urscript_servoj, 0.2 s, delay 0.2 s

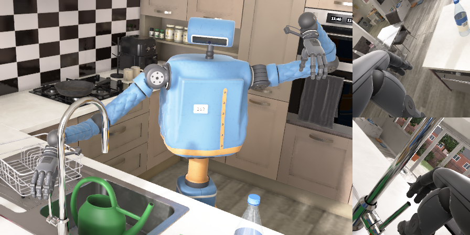R joints 8 48 26 71 58 -45 -23, 487 -704 152, 36 -10 -93, 89 -26 37, 46, tips 17 15 124, 26 78 125, 6 78 125, -15 78 121. L joints 131 69 -71 118 101 -108 51, 339 321 565, 0 0 -100, -100 0 0, 96, tips 17 13 122, 29 -106 123, 6 -107 125, -18 -107 121. Torso joints 528. Camera 1851 -602 935, -91 23 -34, 22 97 7
servoj([0.1329, 0.8368, 0.4593, 1.2368, 1.0164, -0.7788, -0.3961]) # right
rq_move(133) # right
set_thumb([0.017, 0.015, 0.124]) # right
set_index([0.026, 0.078, 0.125]) # right
set_middle([0.006, 0.078, 0.125]) # right
set_ring([-0.015, 0.078, 0.121]) # right
servoj([2.2802, 1.1958, -1.2471, 2.0582, 1.7638, -1.8855, 0.8968]) # left
rq_move(0) # left
set_thumb([0.017, 0.013, 0.122]) # left
set_index([0.029, -0.106, 0.123]) # left
set_middle([0.006, -0.107, 0.125]) # left
set_ring([-0.018, -0.107, 0.121]) # left
set_torso([0.528])

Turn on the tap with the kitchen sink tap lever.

servoj([0.0071, 0.7467, 0.5319, 1.3612, 0.9659, -0.7555, -0.3689]) # right
rq_move(132) # right
set_thumb([0.017, 0.016, 0.123]) # right
set_index([0.027, 0.077, 0.125]) # right
set_ring([-0.015, 0.077, 0.121]) # right
servoj([2.2806, 1.1956, -1.2469, 2.0569, 1.7640, -1.8862, 0.8961]) # left
